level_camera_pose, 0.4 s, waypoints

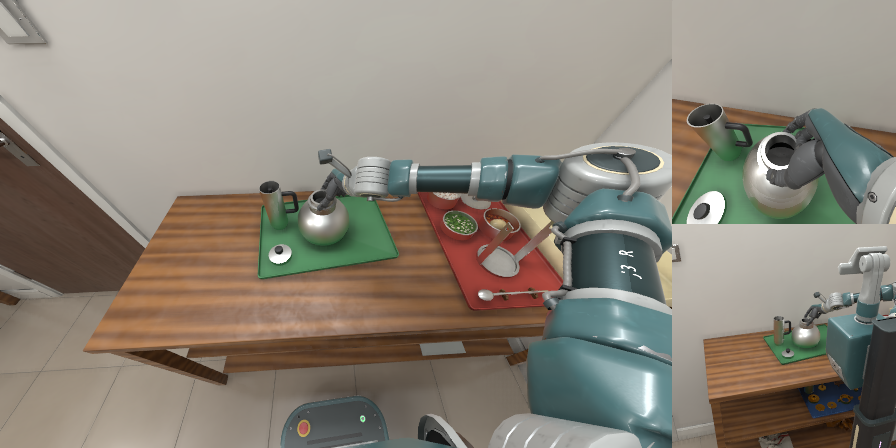R -39 432 480, -55 83 4, 7 0 100, 40, tips 16 11 125, 15 88 127, 7 45 63, -10 43 56, -22 42 51. Camera 1363, 0 75 66, 100 0 0
R490608370445583504507500600040t500500500i500500500m500500500r500500500l500500500

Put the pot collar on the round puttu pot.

R488603370444583503506500600043t500499500i500503500l500499501
